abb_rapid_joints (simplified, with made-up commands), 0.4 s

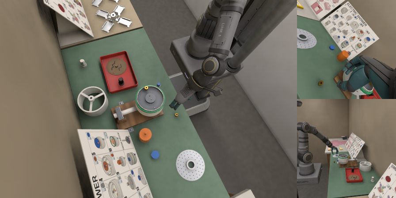R joints -46 -2 10 129 -48 34 81, 327 276 134, 1 0 -100, 98 19 1, 28, tips 13 19 104, 20 59 106, 6 60 105. Torso joints 500. Base. Camera 575 450 804, -19 -33 -92, -93 37 5
MoveAbsJ [-45.6,-1.8,10.1,129.2,-48.5,34.4,81.2], v10, fine, tool0;
g_MoveTo 28.2;
Set_thumb [12.6,18.8,104.4];
Set_index [20.2,59.5,105.5];
Set_middle [5.7,59.6,105.3];
Set_torso [499.6];
Set_base [0.0,0.0,0.0];

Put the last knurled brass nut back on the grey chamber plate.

MoveAbsJ [-49.4,13.5,11.4,130.3,-71.7,34.0,115.2], v300, fine, tool0;
Set_thumb [12.2,19.0,104.4];
Set_index [20.2,59.8,104.8];
Set_middle [5.7,59.5,105.4];
